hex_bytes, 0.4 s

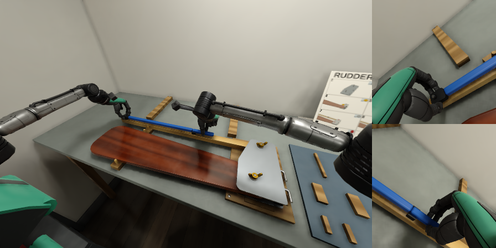R 65 381 423, 0 100 0, 32 0 95, 11, tips 16 32 124, 24 58 125, 6 57 125, -10 42 56, -22 41 51. L -363 383 580, 1 100 0, -33 0 -94, 19, tips 16 -30 124, 24 -64 126, 7 -64 125, -10 -43 56, -22 -42 51. Base. Head 21 31. Camera 443, -3 62 78, 100 5 0

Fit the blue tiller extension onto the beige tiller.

7FB80E82880080181CFFF8008008008008008008008008008008008008008008007FA7DD82780180080DF5A800800800800800800800800800800800800800800800800800800800800
